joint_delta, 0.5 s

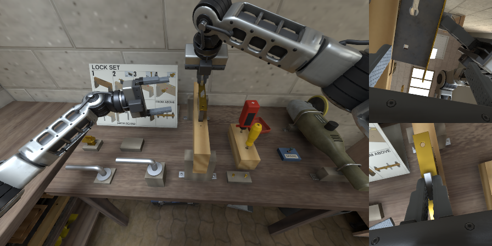R joints 91 16 -75 81 -115 93 63, 568 -41 1119, 45 -1 -89, -2 -100 0, 8. L joints 36 40 -35 94 -51 47 18, 507 74 1090, 25 -97 0, 0 0 100, 100. Torso joints 465. Base. Head 2 44. Camera 122 3 1342, 72 2 -69, 3 -100 0

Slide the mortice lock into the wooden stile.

R489503495508497496506493 B500500500
